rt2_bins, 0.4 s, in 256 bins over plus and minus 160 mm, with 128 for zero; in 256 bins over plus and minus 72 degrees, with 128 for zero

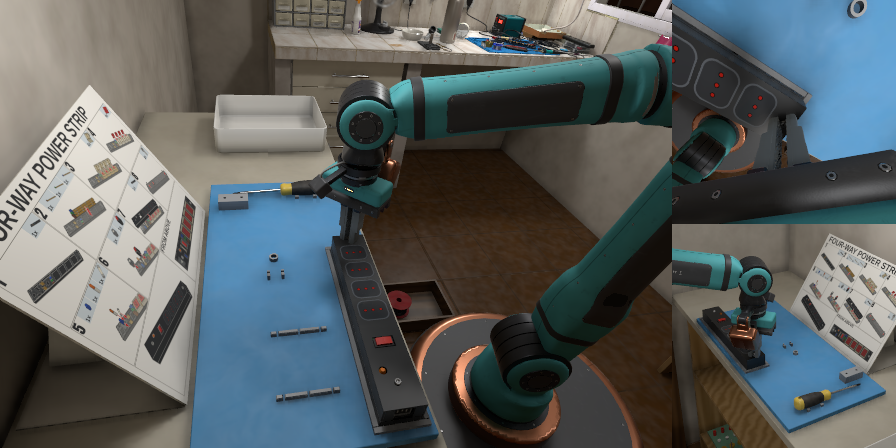R 490 -63 64, 0 0 -100, 79 -61 0, 8. Camera 601 490 514, -12 -78 -61, -99 9 9

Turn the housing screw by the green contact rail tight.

0 127 128 128 128 128 64 255
